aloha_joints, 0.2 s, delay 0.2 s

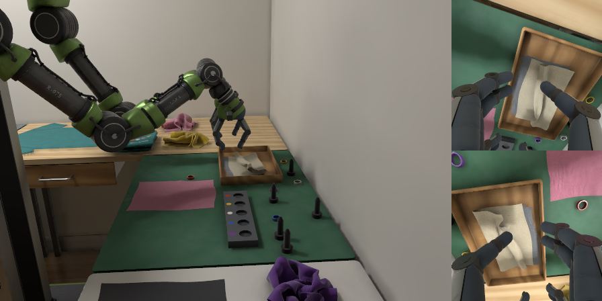R joints -28 36 82 -18 -83 -154, 655 44 113, -2 0 -100, -100 3 2, 40, tips 0 -29 145, 12 28 146, -12 28 147. L joints -5 26 98 -11 -87 -167, 648 191 112, -3 0 -100, 98 20 -3, 39, tips 0 28 145, 12 -27 146, -12 -28 147. Torso joints 554. Base. Camera 589 -1149 509, 4 94 -33, 100 -5 -2
[-0.088, 0.458, 1.713, -0.183, -1.518, -2.906, 0.31, 0.000, 0.028, 0.145, 0.012, -0.027, 0.146, -0.012, -0.028, 0.147, -0.486, 0.627, 1.425, -0.320, -1.443, -2.687, 0.32, 0.000, -0.029, 0.145, 0.012, 0.028, 0.146, -0.012, 0.028, 0.147, 0.554, 0.000, 0.000, 0.000]

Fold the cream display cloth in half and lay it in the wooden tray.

[-0.088, 0.453, 1.610, -0.192, -1.361, -2.880, 0.31, 0.000, 0.029, 0.146, 0.012, -0.027, 0.146, -0.012, -0.028, 0.147, -0.469, 0.659, 1.265, -0.345, -1.254, -2.648, 0.32, 0.000, -0.029, 0.145, 0.012, 0.028, 0.146, -0.012, 0.029, 0.146, 0.554, 0.000, 0.000, 0.000]
